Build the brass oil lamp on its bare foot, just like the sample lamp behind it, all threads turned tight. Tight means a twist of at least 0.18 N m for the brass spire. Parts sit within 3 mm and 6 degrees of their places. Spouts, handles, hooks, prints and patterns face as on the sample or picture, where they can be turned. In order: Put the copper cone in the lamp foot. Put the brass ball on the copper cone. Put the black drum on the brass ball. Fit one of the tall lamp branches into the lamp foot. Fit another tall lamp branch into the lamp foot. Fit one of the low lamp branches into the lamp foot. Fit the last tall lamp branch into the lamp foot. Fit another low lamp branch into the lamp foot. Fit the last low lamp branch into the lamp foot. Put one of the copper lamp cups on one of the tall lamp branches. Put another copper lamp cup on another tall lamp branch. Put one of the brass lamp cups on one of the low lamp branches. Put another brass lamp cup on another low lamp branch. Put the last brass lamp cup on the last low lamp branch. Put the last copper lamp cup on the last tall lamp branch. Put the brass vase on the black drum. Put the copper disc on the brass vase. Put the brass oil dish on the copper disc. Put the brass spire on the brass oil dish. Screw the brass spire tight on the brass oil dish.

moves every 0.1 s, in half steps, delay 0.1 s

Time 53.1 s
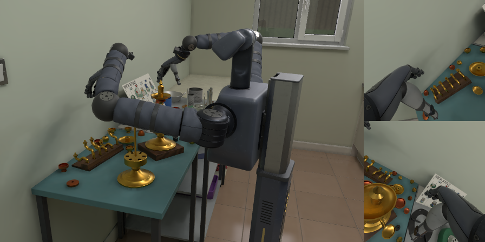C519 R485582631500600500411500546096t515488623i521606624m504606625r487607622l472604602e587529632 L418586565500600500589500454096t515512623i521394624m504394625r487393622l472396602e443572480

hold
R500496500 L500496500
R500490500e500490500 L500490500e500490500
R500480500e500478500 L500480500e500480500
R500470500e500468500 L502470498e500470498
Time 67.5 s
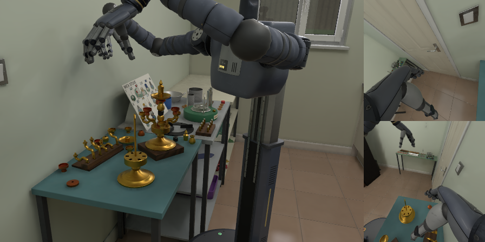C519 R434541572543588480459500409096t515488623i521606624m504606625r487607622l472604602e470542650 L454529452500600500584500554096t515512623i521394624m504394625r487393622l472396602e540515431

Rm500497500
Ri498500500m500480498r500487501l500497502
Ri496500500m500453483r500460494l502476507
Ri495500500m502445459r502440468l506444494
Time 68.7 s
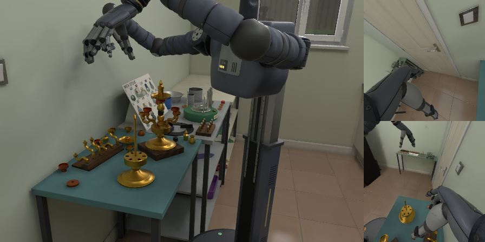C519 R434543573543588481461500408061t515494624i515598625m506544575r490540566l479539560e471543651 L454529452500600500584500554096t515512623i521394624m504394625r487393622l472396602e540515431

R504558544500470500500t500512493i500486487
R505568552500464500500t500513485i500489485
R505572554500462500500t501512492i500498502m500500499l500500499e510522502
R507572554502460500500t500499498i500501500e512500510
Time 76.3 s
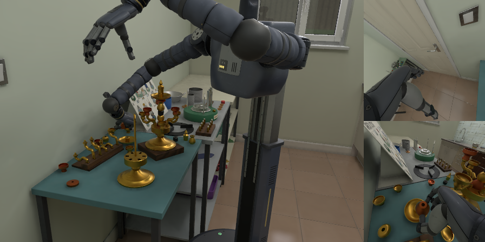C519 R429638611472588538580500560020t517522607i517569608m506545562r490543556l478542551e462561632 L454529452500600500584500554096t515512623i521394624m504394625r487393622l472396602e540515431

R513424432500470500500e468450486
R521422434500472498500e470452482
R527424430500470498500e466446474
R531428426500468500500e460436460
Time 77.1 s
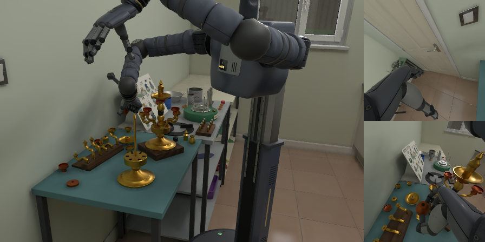C519 R438608579457588520542500591020t517522607i517569608m506545562r490543556l478542551e448537615 L454529452500600500584500554096t515512623i521394624m504394625r487393622l472396602e540515431

R533456418500464498500e477450418
R533460416500464500500e481436408 Le500498500
R533462416500462500500e489430400
R533464418500462500500e499422398
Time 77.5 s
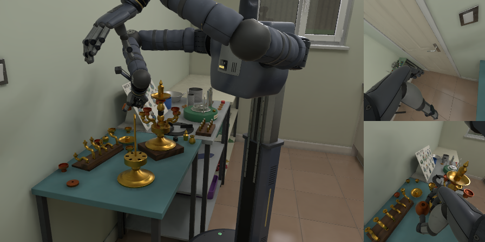C519 R446598559453588506512500599020t517522607i517569608m506545562r490543556l478542551e444525595 L454529452500600500584500554096t515512623i521394624m504394625r487393622l472396602e540514431

R533466418500464498500e511418396
R531468418500464498500e519430404
R531472422500464500500e519458422
R529476428500466500500e521466432
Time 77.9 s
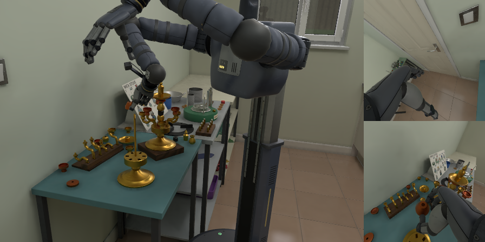C519 R452592543453588495488499599020t517522607i517569608m506545562r490543556l478542551e447511575 L454529452500600500584500554096t515512623i521394624m504394625r487393622l472396602e540515431

R523490442500472500500e523470438
R516504458500480500500e517482454
R510518478e506504474
R502522492498496498500e502512488
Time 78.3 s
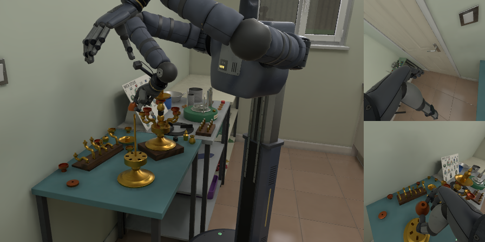C519 R456591531455588487470499595020t517522607i517569608m506545562r490543556l478542551e450508565 L454529452500600500584500554096t515512623i521394624m504394625r487393622l472396602e540514431

R500516500e500512496
hold
hold
hold
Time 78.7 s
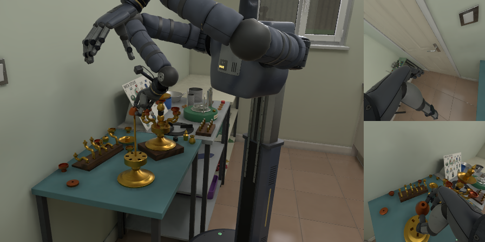C519 R456594531456589486469500595020t517522607i517569608m506545562r490543556l478542551e450509565 L454529452500600500584500554096t515512623i521394624m504394625r487393622l472396602e540514431

R504498500496500504500
R504498502494500506500
R504500502
R502502502498500502500
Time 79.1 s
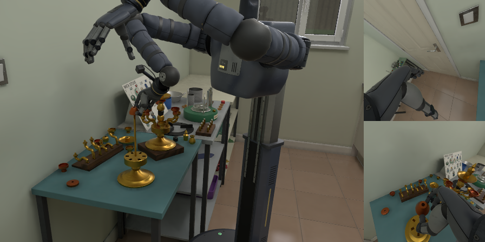C519 R457594531453587484469501595020t517522607i517569608m506545562r490543556l478542551e450509564 L454529452500600500584500554096t515512623i521394624m504394625r487393622l472396602e540514431

R502508500
R502516500
R500526500
R500536500
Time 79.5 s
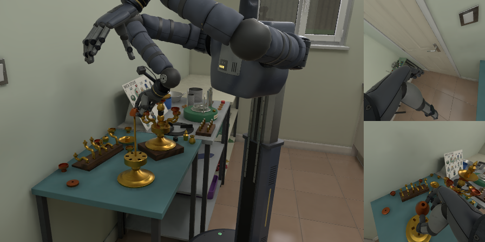C519 R457598531453587483469502595020t517522607i517569608m506545562r490543556l478542551e450512563 L454529452500600500584500554096t515512623i521394624m504394625r487393622l472396602e540514431

R500552500
R502566502
R502572502
R500572500e500564490
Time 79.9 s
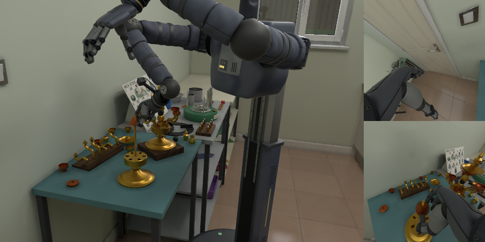C519 R457611531453587483469502595020t517522607i517569608m506545562r490543556l478542551e450521560 L454529452500600500584500554096t515512623i521394624m504394625r487393622l472396602e540514431

R500572500e498574500 Le500500500
R500572502e502570500
R500572500e506574502
R502570500e508574506
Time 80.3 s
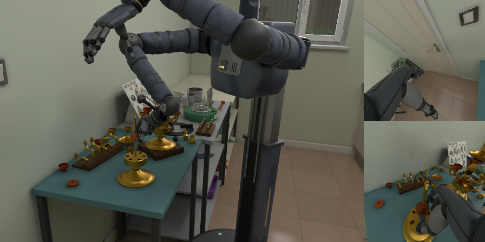C519 R457625531453587483469502595020t517522607i517569608m506545562r490543556l478542551e450537559 L454529452500600500584500554096t515512623i521394624m504394625r487393622l472396602e540514431

R502562500
R502552500e510548502
R502536500500500500500e506540510
R502522502e504530512
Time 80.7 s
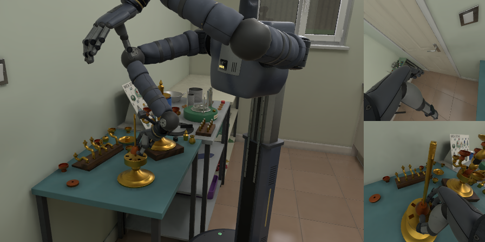C519 R457639531453587484469501595020t517522607i517569608m506545562r490543556l478542551e452549561 L454529452500600500584500554096t515512623i521394624m504394625r487393622l472396602e540514431

R500510502
hold
hold
hold
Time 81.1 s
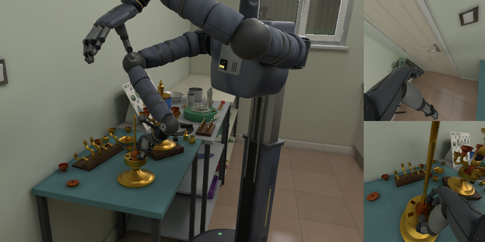C519 R457640531453587484469501595020t517522607i517569608m506545562r490543556l478542551e453550561 L454529452500600500584500554096t515512623i521394624m504394625r487393622l472396602e540514431

R500500500t502510497i502490496
R502498500500500502500t500503499i500496499
R510492502t500499500i500501500
R518486506t500498500i500502500
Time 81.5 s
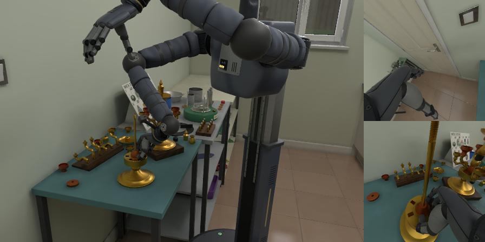C519 R458640532452586484469501595020t517522607i517569608m506545562r490543556l478542551e453550561 L454529452500600500584500554096t515512623i521394624m504394625r487393622l472396602e540514431

R530478508t499496500i499504500
R538472512500504500500t499492502i499509500m500499503r500498502l500499502
R534466520500510500500t499495500m500498507r500499504
R526464524500518500500m500498508r500497504l501498505
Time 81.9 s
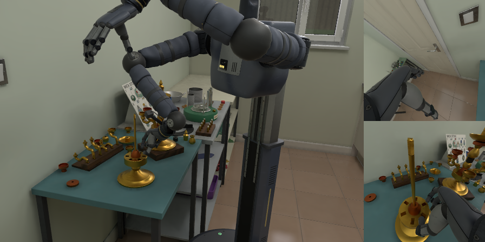C519 R465634534452586485472501596030t516515608i516578608m506544566r490542558l478541552e452549561 L454529452500600500584500554096t515512623i521394624m504394625r487393622l472396602e540514431

R514470522500520500500m500500506r500499506l501499503
R504478516500516498500m500501505r500500504l501498503
R500488510502510498500r500500504l501499503
R500496504502504500500
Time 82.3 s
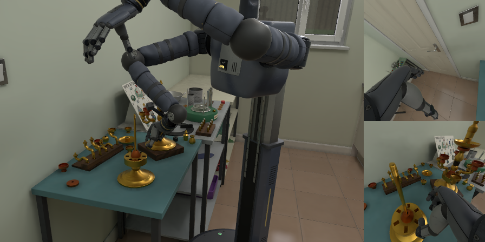C519 R466629538451587491484501599031t516515607i516579608m506544573r490541564l479539557e451548564 L454529452500600500584500554096t515512623i521394624m504394625r487393622l472396602e540514431

Rr500500502
Rl500500502
Rr500500501
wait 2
R500502502
hold
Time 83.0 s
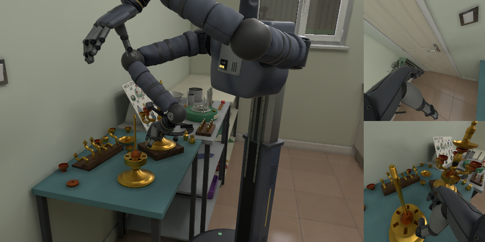C519 R466629538451587491484501599031t516515607i516579608m506544574r490540566l479539560e451548564 L454529452500600500584500554096t515512623i521394624m504394625r487393622l472396602e540514431

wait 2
Rt500500501i500501502
Rt501496508i499506510
Rt502487514i498516515
Rt500479514i499520512
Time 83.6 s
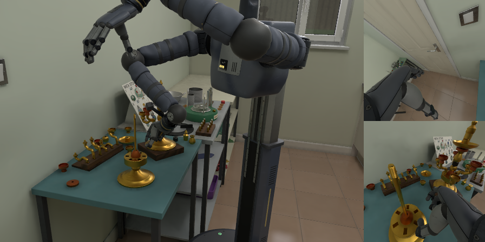C519 R466629539451587491484501599041t517510616i514588620m506544574r490540566l479539560e451548564 L454529452500600500584500554096t515512623i521394624m504394625r487393622l472396602e540514431

Rt497479507i501514505
Rt501486501
Rt499495499i501504499
Rt499498499
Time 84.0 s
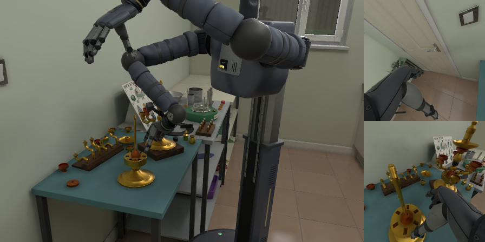C519 R466629539451587491484501599069t517489623i515603624m506544574r490540566l479539560e451548564 L454529452500600500584500554096t515512623i521394624m504394625r487393622l472396602e540514431

hold
hold
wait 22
R498490508500512500500t500514502i500486502
R496480516500524500500t500519502i500482502e492482510
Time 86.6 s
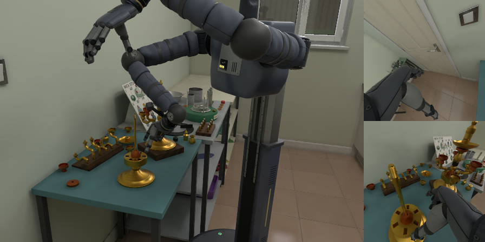C519 R466628539451587493487501599066t515491623i515601624m506544574r490540566l479539560e451548565 L454529452500600500584500554096t515512623i521394624m504394625r487393622l472396602e540514431

R494472522500530500500t500516501i500484501e488466510
R492470524500534500500t500512500i500488500e486470520
R490472526500538498500i500494500e486476530
R490472526500538498500t500508500i500494500r500500499l500500499e488474528
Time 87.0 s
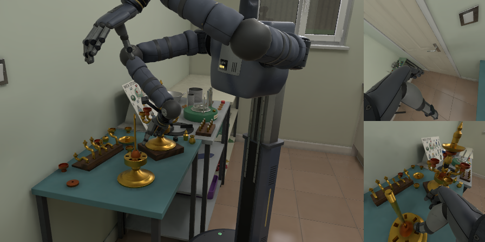C519 R465622545451587505512501599038t515510624i515582625m506544574r490540566l479539560e448542569 L454529452500600500584500554096t515512623i521394624m504394625r487393622l472396602e540514431

R490474526500538500500t500502500i500497500r499500500l500501500e488464524
R490476526500538500500t500503500i500496500r499500500l501500500e490474528
R488476524500538500500t500499500i500499500r500500501e490484538
R486478526500538498500t501508499i501491499m500500499r501500499l500500499e492488540
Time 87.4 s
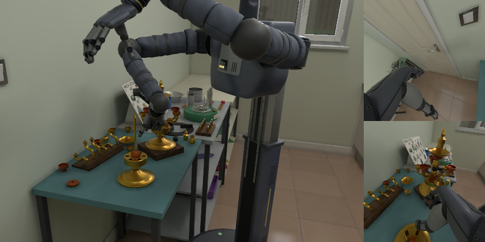C519 R463618550454587517536501593032t515514624i515578626m506544574r489540566l479539560e446536575 L454529452500600500584500554096t515512623i521394624m504394625r487393622l472396602e540514431

R486480526500538498500t500502500i499499500m500500501r501500500l499500500
R486482526500538500500t500507499i500493499m500499500r500500499l500500499
R486482526500538500500t500499500i500503500m500500501r500500501l500500501
R486482526500538500500i500503500
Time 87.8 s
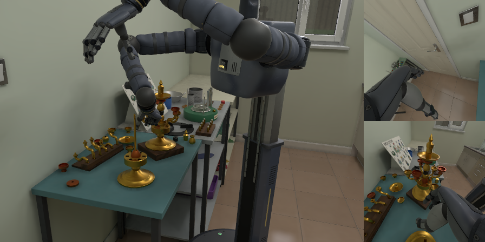C519 R460613557462587530564501577024t515519624i515573625m506543574r490540566l478539559e444534585 L454529452500600500584500554096t515512623i521394624m504394625r487393622l472396602e540514431

R486484524500540500500
R486486524498538500500
R484488526498538500500
R484490526500538498500
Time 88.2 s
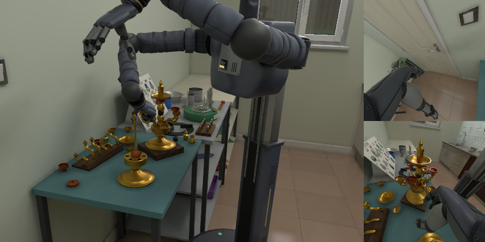C519 R457610562472588539583501555028t515517624i515577625m506544574r490540567l478539560e444533595 L454529452500600500584500554096t515512623i521394624m504394625r487393622l472396602e540514431

R484490526500538498500e504494542
R484492526500538500500e504490540
R482494526500538500500
R482494526500538500500
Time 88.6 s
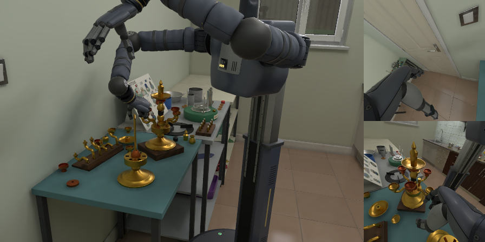C519 R454608567484588545594501533028t515517624i515577625m506544574r490540567l478539560e445532604 L454529452500600500584500554096t515512623i521394624m504394625r487393622l472396602e540515431

R482492526498538500500
R484496526500538500500
R482498526500538500500
R480500526500538500500
